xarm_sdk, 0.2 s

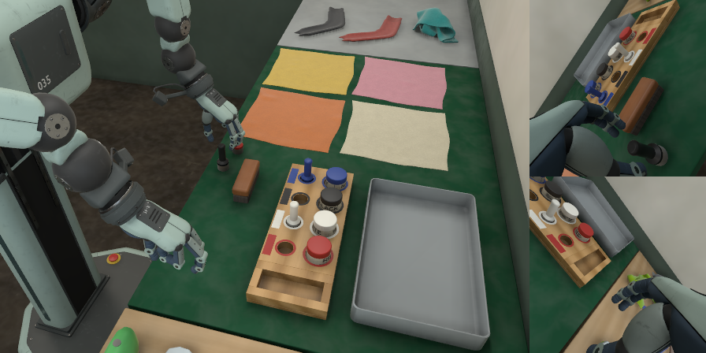R 464 -246 140, -1 0 -100, 100 3 -1, 55, tips 12 5 104, 20 73 105, 5 74 105, -8 34 55. L 397 128 81, 0 0 -100, -99 16 0, 44, tips 13 -11 105, 20 -68 105, 5 -68 105, -8 -34 55. Base. Camera 717 -619 681, -21 72 -66, 96 28 -1
right.set_servo_cartesian([463.8, -245.7, 139.9, -179.5, 0.1, 92.0])
right.set_gripper_position(584)
right.move_thumb(12.5, 5.5, 104.4)
right.move_index(19.8, 73.3, 105.4)
right.move_middle(4.9, 73.6, 104.8)
right.move_ring(-8.4, 33.7, 55.2)
left.set_servo_cartesian([397.3, 127.8, 81.1, 179.8, 0.1, -99.5])
left.set_gripper_position(465)
left.move_thumb(12.8, -10.9, 104.7)
left.move_index(20.2, -67.6, 105.1)
left.move_middle(5.2, -67.7, 105.3)
left.move_ring(-8.3, -34.0, 55.2)
base.move(0.0, 0.0, 0.0)

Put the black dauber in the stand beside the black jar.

right.set_servo_cartesian([463.6, -245.8, 140.0, -179.6, 0.1, 92.0])
right.set_gripper_position(587)
right.move_thumb(12.6, 5.2, 104.4)
right.move_index(19.8, 73.5, 105.4)
right.move_middle(4.9, 73.7, 104.8)
right.move_ring(-8.4, 33.8, 54.6)
left.set_servo_cartesian([397.1, 127.5, 68.7, 180.1, 0.2, -99.5])
left.set_gripper_position(469)
left.move_thumb(12.9, -10.7, 104.7)
left.move_index(20.2, -67.8, 105.1)
left.move_middle(4.9, -68.0, 105.2)
left.move_ring(-8.3, -33.5, 54.7)
base.move(-0.2, -0.1, 0.0)
